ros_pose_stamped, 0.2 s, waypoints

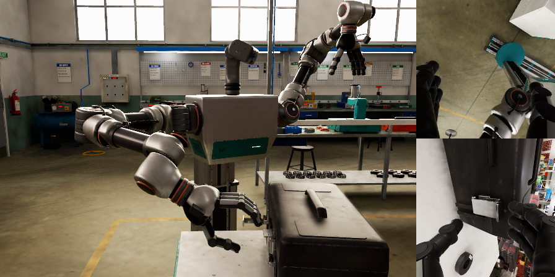R 682 -331 153, 45 72 -53, 28 45 85, 67, tips 0 -43 145, 23 41 146, 0 41 146, -23 41 146. L 269 401 521, 0 0 -100, 0 -100 0, 126, tips 0 76 145, 23 -74 147, 0 -74 147, -23 -74 147. Base. Camera 1278 -707 481, -89 43 -17, 44 90 0
right_pose: {position: {x: 0.6821, y: -0.3305, z: 0.1526}, orientation: {x: 0.240, y: 0.840, z: 0.467, w: 0.133}}
right_gripper: {position: 0.0666}
right_thumb: {thumb_x: 0.0000, thumb_y: -0.0432, thumb_z: 0.1449}
right_index: {index_x: 0.0230, index_y: 0.0411, index_z: 0.1465}
right_middle: {middle_x: 0.0000, middle_y: 0.0411, middle_z: 0.1465}
right_ring: {ring_x: -0.0230, ring_y: 0.0411, ring_z: 0.1465}
left_pose: {position: {x: 0.2694, y: 0.4013, z: 0.5212}, orientation: {x: -1.000, y: 0.000, z: 0.000, w: 0.000}}
left_gripper: {position: 0.1261}
left_thumb: {thumb_x: 0.0000, thumb_y: 0.0757, thumb_z: 0.1449}
left_index: {index_x: 0.0230, index_y: -0.0740, index_z: 0.1466}
left_middle: {middle_x: 0.0000, middle_y: -0.0740, middle_z: 0.1466}
left_ring: {ring_x: -0.0230, ring_y: -0.0740, ring_z: 0.1465}
base: {forward: 0.0000, left: 0.0000, turn_left: 0.000}

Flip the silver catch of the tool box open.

right_pose: {position: {x: 0.6993, y: -0.3032, z: 0.1249}, orientation: {x: 0.240, y: 0.841, z: 0.467, w: 0.133}}
right_gripper: {position: 0.0663}
right_thumb: {thumb_x: 0.0000, thumb_y: -0.0433, thumb_z: 0.1451}
right_index: {index_x: 0.0230, index_y: 0.0413, index_z: 0.1465}
right_middle: {middle_x: 0.0000, middle_y: 0.0413, middle_z: 0.1465}
right_ring: {ring_x: -0.0230, ring_y: 0.0413, ring_z: 0.1465}
left_pose: {position: {x: 0.2703, y: 0.4017, z: 0.5209}, orientation: {x: -1.000, y: 0.000, z: 0.000, w: 0.000}}
base: {forward: 0.0002, left: 0.0004, turn_left: 0.000}
